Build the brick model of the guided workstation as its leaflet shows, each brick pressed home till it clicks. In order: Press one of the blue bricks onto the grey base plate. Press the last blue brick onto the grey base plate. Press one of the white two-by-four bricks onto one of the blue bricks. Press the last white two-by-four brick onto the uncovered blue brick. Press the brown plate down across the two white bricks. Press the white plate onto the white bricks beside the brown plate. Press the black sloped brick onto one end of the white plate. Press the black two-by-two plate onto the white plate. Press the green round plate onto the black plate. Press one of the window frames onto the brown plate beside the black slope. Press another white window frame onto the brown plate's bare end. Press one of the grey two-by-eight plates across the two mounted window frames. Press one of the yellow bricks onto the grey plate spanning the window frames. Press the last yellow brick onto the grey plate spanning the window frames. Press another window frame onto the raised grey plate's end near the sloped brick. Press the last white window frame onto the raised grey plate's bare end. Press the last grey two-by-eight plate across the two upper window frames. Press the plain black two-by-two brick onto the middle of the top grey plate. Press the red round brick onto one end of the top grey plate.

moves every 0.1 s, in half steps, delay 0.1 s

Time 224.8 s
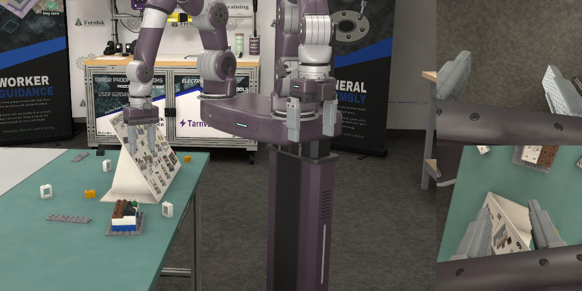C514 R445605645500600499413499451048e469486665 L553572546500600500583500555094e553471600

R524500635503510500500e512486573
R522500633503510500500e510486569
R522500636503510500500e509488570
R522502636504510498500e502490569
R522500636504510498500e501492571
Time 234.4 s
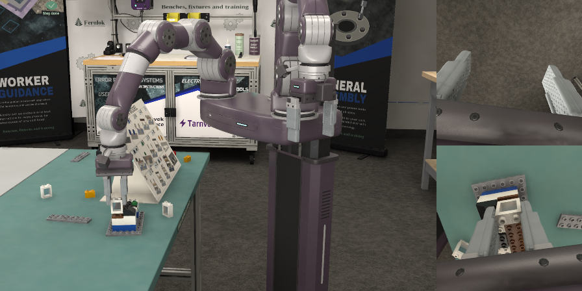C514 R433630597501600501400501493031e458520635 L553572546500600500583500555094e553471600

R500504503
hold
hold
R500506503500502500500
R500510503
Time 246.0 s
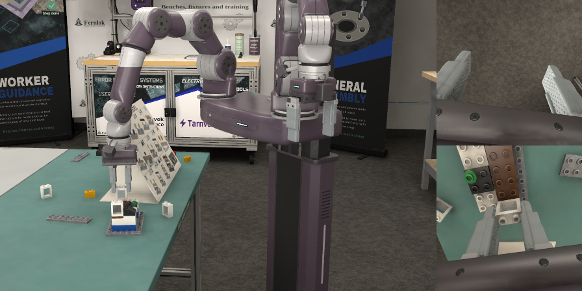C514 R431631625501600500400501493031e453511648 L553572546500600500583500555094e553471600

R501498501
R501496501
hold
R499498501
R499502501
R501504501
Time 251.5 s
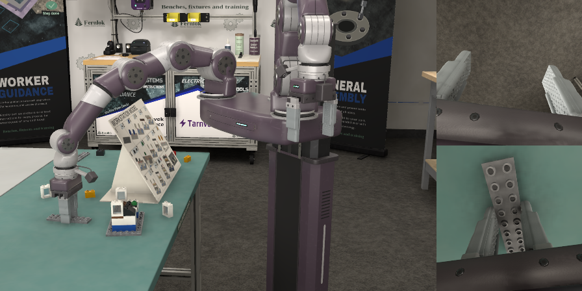C514 R393651620500600500479500402031e436547649 L553572546500600500583500555094e553471600

R518428498500524500500
R541412494500552497500
R562414488500574497500
R579432485500584497500
R588450483500588497500
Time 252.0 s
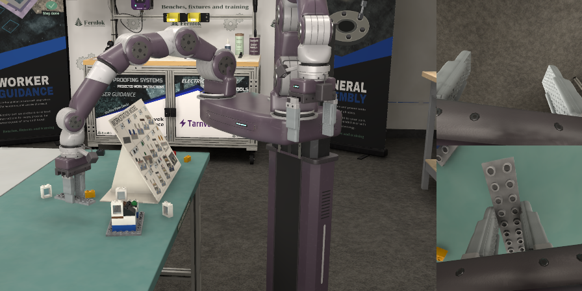C514 R400633618499600499447499415031e440527648 L553572546500600500583500555094e553471600

R594460480500588497500
R595466481500582497500
R594472483500572497500
R579486485501556499500
R552508490501534499500
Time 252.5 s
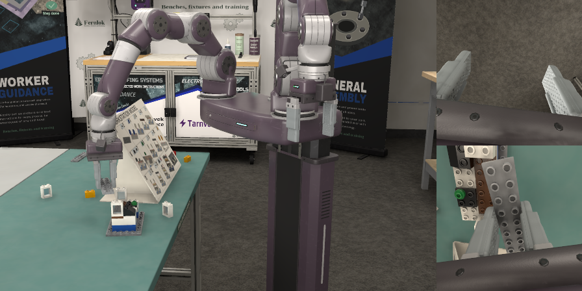C514 R425623613500600499403499476031e454511645 L553572546500600500583500555094e553471600

R525516496499516499500
R508510500499506499500
hold
hold
hold
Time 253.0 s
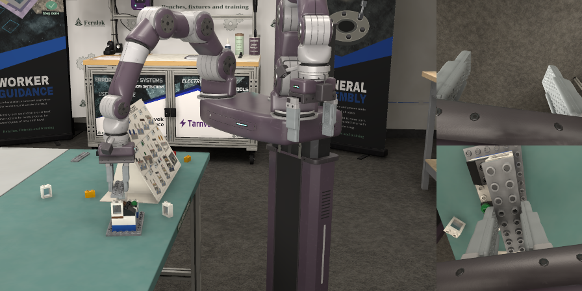C514 R431625611500600500400500492031e457511643 L553572546500600500583500555094e553471600

hold
R500504503500502500500
R501510501501502499500
R501512501
R501508501
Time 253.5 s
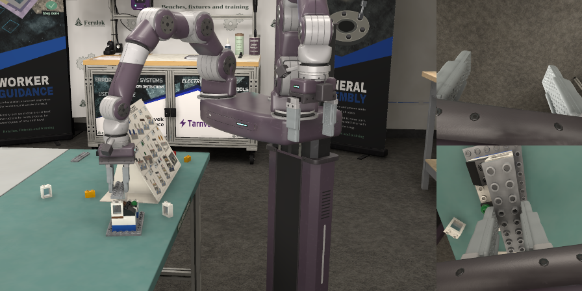C514 R432626611501600501400501493031e457512642 L553572546500600500583500555094e553471600

R500504503
R500504503
hold
hold
hold
hold
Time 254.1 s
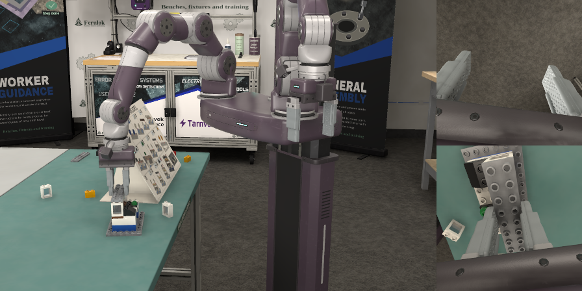C514 R432628611501600501400501493031e457513642 L553572546500600500583500555094e553471600

R501506501
R501512501
R501516501
R501516501
hold
hold
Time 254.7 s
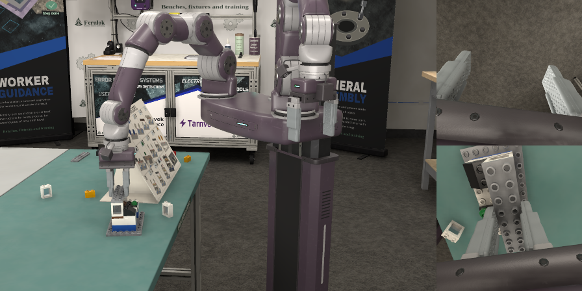C514 R432629611501600501400501493031e456514641 L553572546500600500583500555094e553471600

R501508501
R503502503
hold
hold
hold
R500502503499500499517
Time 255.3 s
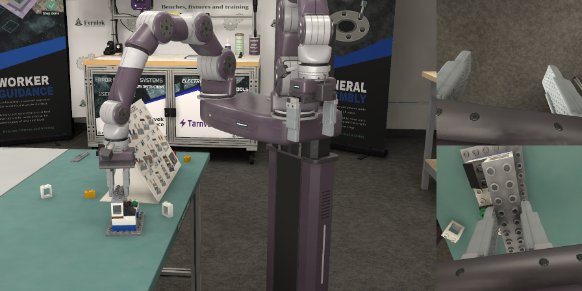C514 R432629611501600501400501493031e457514641 L553572546500600500583500555094e553471600

hold
R501500501
hold
R505482510
R508456521500500503500
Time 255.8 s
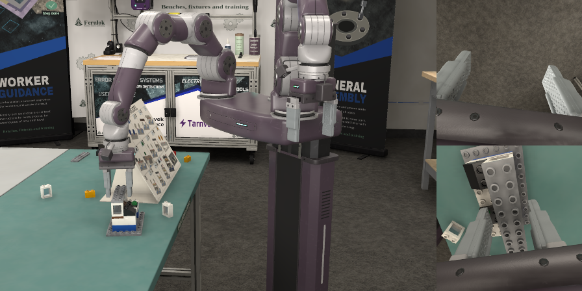C514 R432629611501600500400501493048e456514641 L553572546500600500583500555094e553471600

R518438546
R532434581
R539440606
R541448618
R539456624
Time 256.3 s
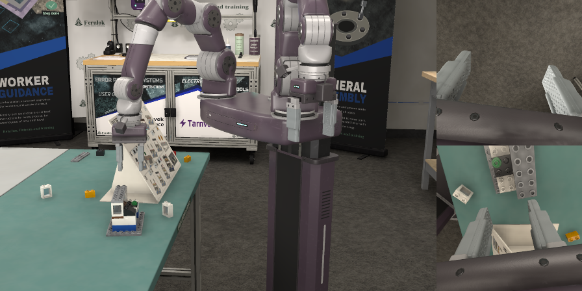C514 R439613630499600499400499493048e462497653 L553572546500600500583500555094e553471600

R537464628
R536472630
R535480631
R533488633
R532496634
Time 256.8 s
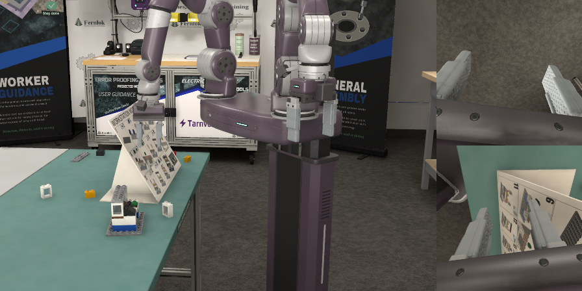C514 R449605663500600499400500493048e470483675 L553572546500600500583500555094e553471600

R529504634
R526510635
R524516635503498500500
R526522635503494500500
R525528636504480501500
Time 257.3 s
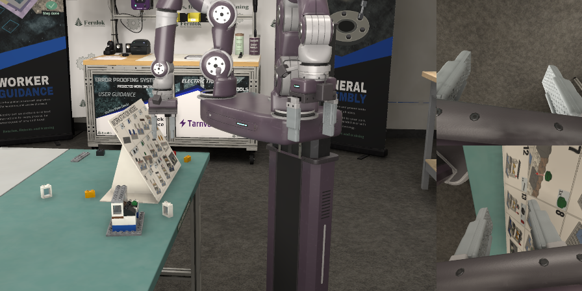C514 R456608698500600498400500493048e471482695 L553572546500600500583500555094e553471600

R525534636506464500500e491530597
R528540633504452498500e495538598 Le500504506
R525542630503444500500e512544594 Le500500503
R523544629503438500500e519548590 Le500496500
R526548629503434500500e516554593 Le500496500
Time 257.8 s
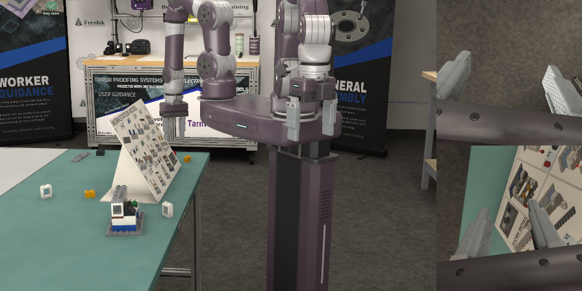C514 R462618732500600498410499457048e472491720 L553572546500600500583500555094e553471601

R526550626504438498500
R526554626506440500500
R526556618504446498500
R524554608504454498500
R518548584504468498500
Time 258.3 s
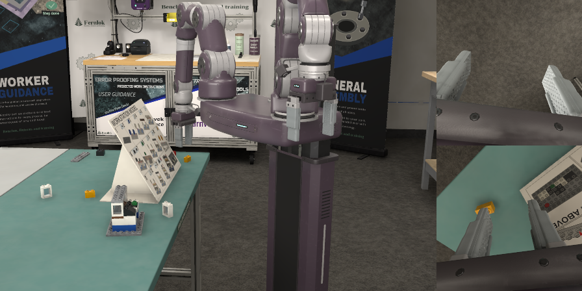C514 R468632764500600498446498416048e476507744 L553572546500600500583500555094e553471600

R514542556503480500500
R507530531503490500500
R502514513
R500502503
hold
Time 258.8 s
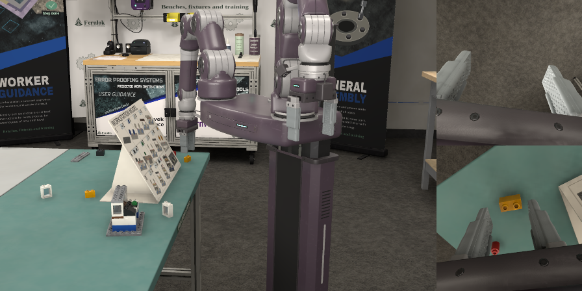C514 R470641775500600499457499410048e478518753 L553572546500600500583500555094e553471600

hold
hold
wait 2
R500498497
hold
hold
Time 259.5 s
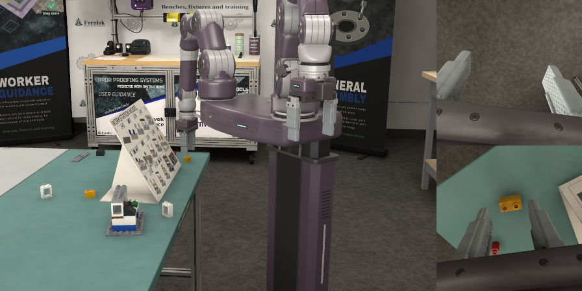C514 R470641775500600499457499410048e478517753 L553572546500600500583500555094e553471600

hold
R497512497
R497526497501500501500
R499534499
R499534499
R499524499
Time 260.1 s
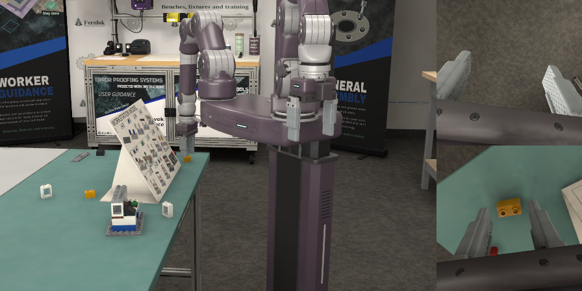C514 R470645775500600500457500410048e478522754 L553572546500600500583500555094e553471600

R500512500
R501504499
hold
hold
R499498499501500499460
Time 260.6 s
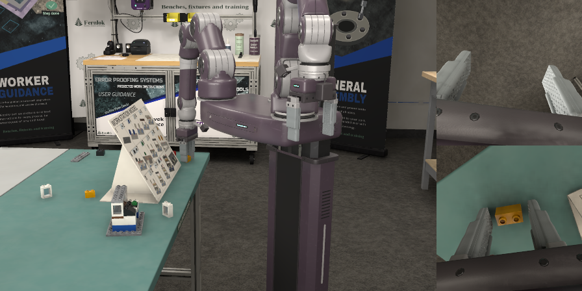C514 R470649775499600500457500410048e477525755 L553572546500600500583500555094e553471600

R499498499501500499460
R500498497500500500460
R501500499500500500490
R500484492500496500490
R495456476500490500490
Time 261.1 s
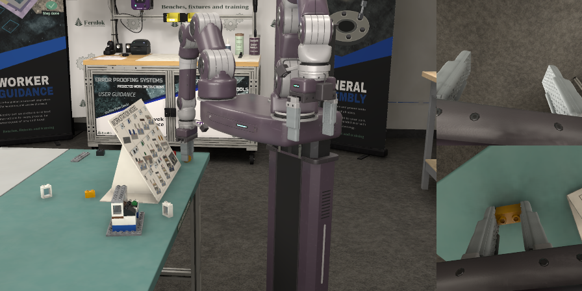C514 R470649775500600500457500410030e477525755 L553572546500600500583500555094e553471600

R490434448500480500500
R486426414500466500500
R480426391499454499500
R479432381499446499500
R478440375497440500500e483434412
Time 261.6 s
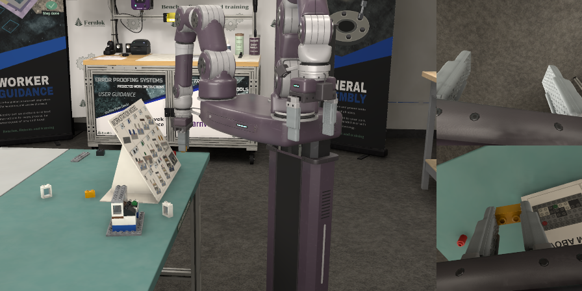C514 R467633758500600501481501402030e474508743 L553572546500600500583500555094e553471601

R481446372496438499500e489444401
R481452369497436497500e491450400
R479458368499432499500e491458400
R478462364497430500500
R479468362496430502500
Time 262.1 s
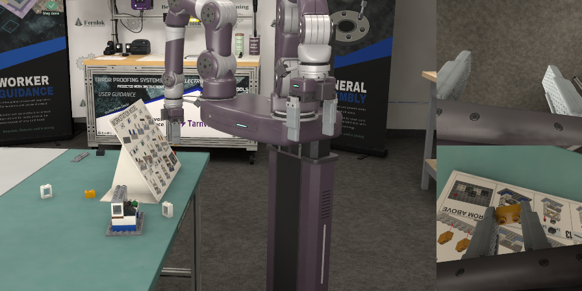C514 R461619725501600502538502408030e473493715 L553572546500600500583500555094e553470600

R479474359494430500500
R479478357494432500500
R479484357496434499500
R479486359496436499500e477488415 Le500502500
R477488358496440499500e480496417
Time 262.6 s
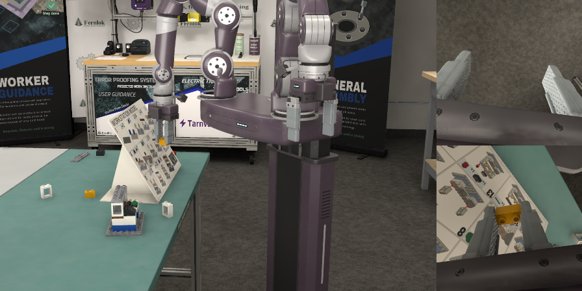C514 R455611690500600502586501450030e472486691 L553572546500600500583500555094e553470600

R475492361496446499500e489506423
R475496361496448499500e494514427
R473498363496452499500e491520430
R469504364496464499500e487528428
R468510366496482499500e482536427
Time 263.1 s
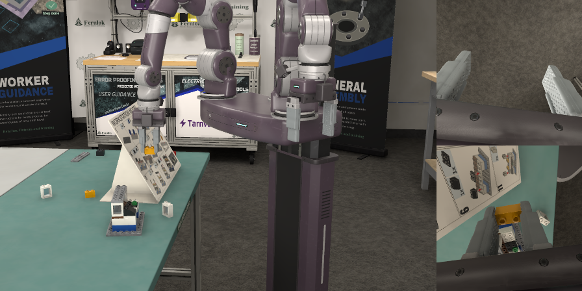C514 R447609654499600502600501499030e469487669 L553572546500600500583500555094e553471600

R465516369496494499500e479544427
R461520367
R461526376
R462532387
R467536414
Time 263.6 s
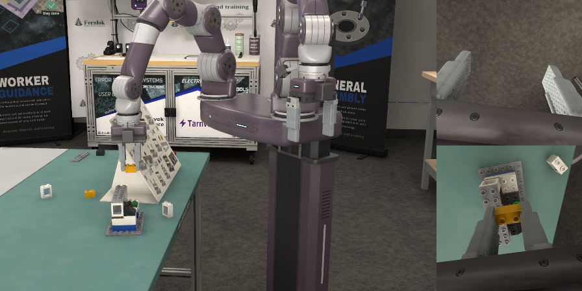C514 R438614619501600501600499507030e463500649 L553572546500600500583500555094e553471601

R477538444
R486530471
hold
R499502499
hold
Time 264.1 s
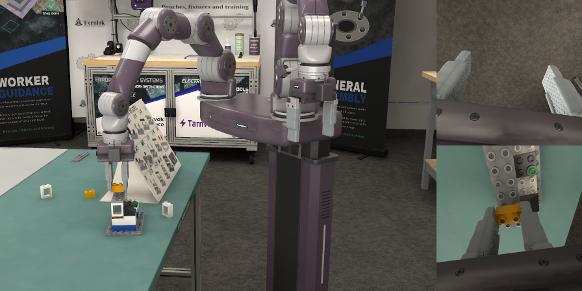C514 R432622605500600500600500507030e459512641 L553572546500600500583500555094e553471601

hold
hold
hold
R500498506
hold
R502498504
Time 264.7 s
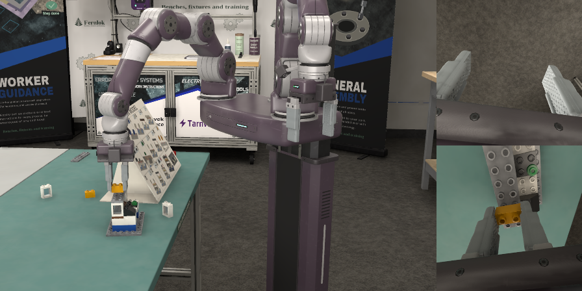C514 R432622605500600500600500507030e459512641 L553572546500600500583500555094e553471601

hold
hold
R500504503
R500508503
R501508501499500501500
R501506501
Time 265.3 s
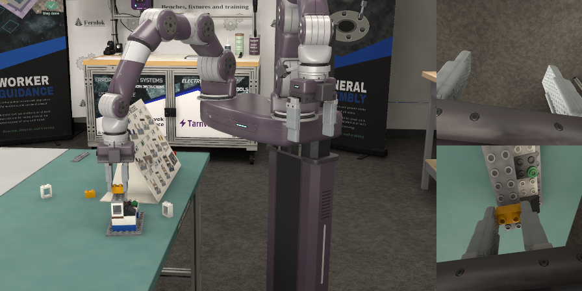C514 R432623605500600500600500507030e459512640 L553572546500600500583500555094e553471600

R500504503
R500504503
hold
hold
R500504503
R500510503
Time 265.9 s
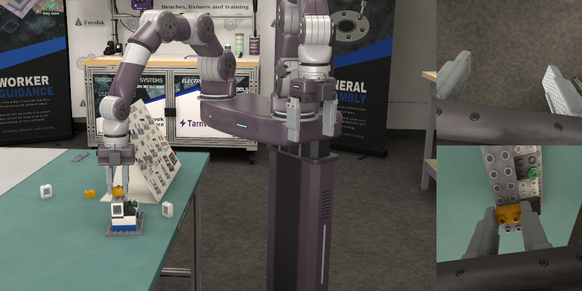C514 R432625605500600500600500507030e459513640 L553572546500600500583500555094e553471600

R501512501
R500512503
hold
hold
R500506503
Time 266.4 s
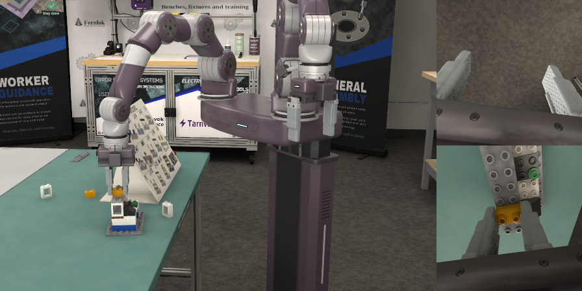C514 R432626605500600500600500507030e459514640 L553572546500600500583500555094e553471600

R500502503
hold
hold
hold
R500502503500500500518
hold
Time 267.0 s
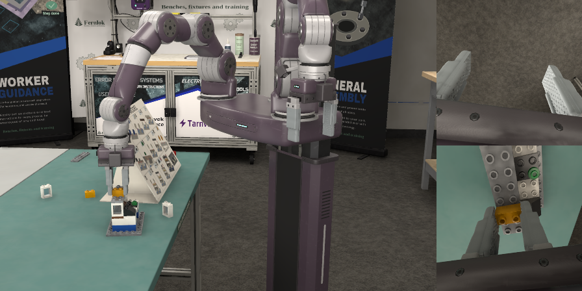C514 R432626605500600500600500507030e459514640 L553572546500600500583500555094e553471601

hold
hold
R497482503
R492456506
R464450519500498500500
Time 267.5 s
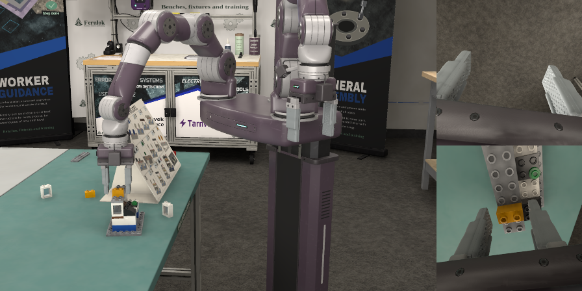C514 R431623605500600500600500507048e459513640 L553572546500600500583500555094e553471601

R425468538501496499500
R395486550501494499500
R384496557501492501500
R390498568500490503500
R402498581500490503500
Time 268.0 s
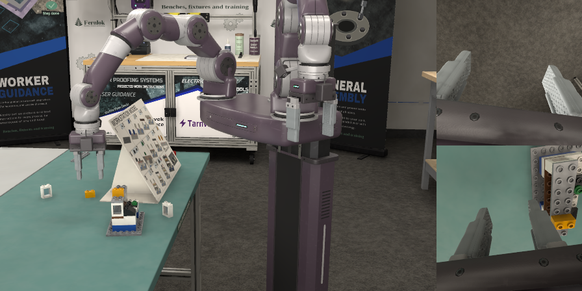C514 R408618616500600500599499513048e449512648 L553572546500600500583500555094e553471600

R425498597501490501500
R449498616501490501500
R476498624500490503500
R499500629501490501500
R512514624500490500500
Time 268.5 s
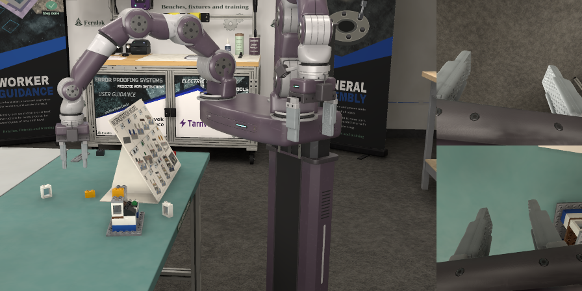C514 R394617645500600500598500522048e439512664 L553572546500600500583500555094e553471601

R516538614500492500500
R515562594503492500500
R510582558503492500500
R506582529
R505568513501498501500
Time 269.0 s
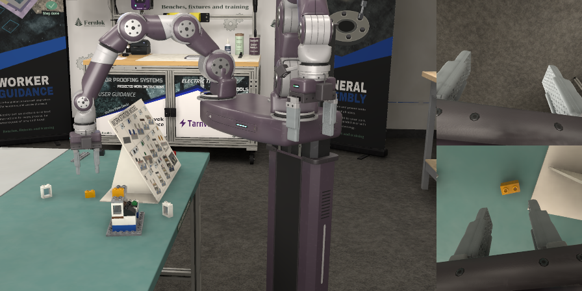C514 R397632668501600500596499529048e434515677 L553572546500600500583500555094e553471600

R503544506
hold
R503502500
hold
hold
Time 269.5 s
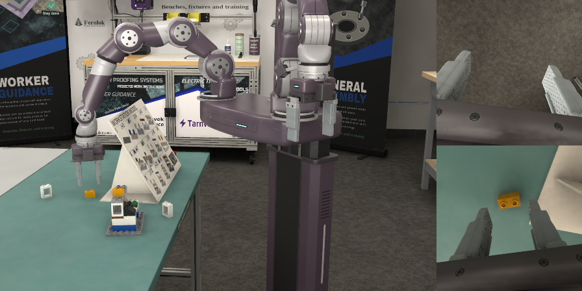C514 R397640669500600500595500530048e432523677 L553572546500600500583500555094e553471601

hold
R501498501
hold
hold
R503498500
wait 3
R500512506
R500528508500498500500
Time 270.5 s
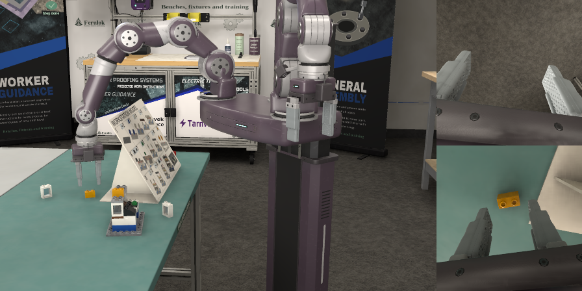C514 R397640669500600500595500530048e432523677 L553572546500600500583500555094e553471600

R500536506
R500534503
R501524501
R500512500
hold
